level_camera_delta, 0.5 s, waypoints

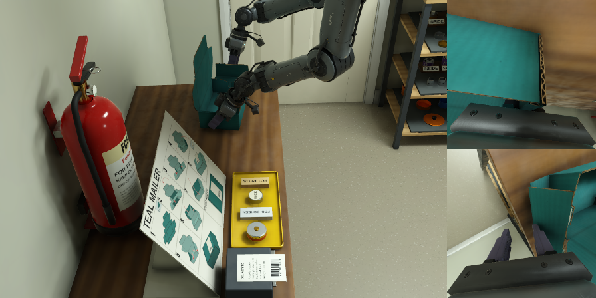R -34 974 1606, -29 90 -31, -18 -37 -91, 46. L -104 999 1300, -59 80 11, -18 0 -98, 13. Base. Camera 1025, -4 65 76, 100 7 0

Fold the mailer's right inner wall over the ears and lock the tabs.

R480480460500500504501 L501501501501501502496 B500500500
